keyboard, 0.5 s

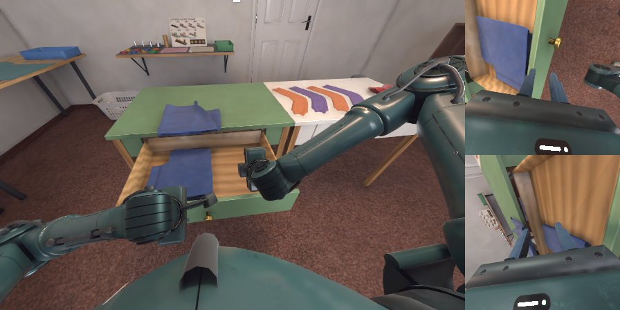R 50 365 354, -11 59 80, 9 81 -58, 50. L -132 407 203, -5 89 46, 10 46 -88, 28. Base. Head -9 43. Camera 551, 0 68 73, 100 0 0

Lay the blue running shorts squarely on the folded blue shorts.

R> a11 r1 w23 i2 L> a13 r39 w70 i9 j1 z14
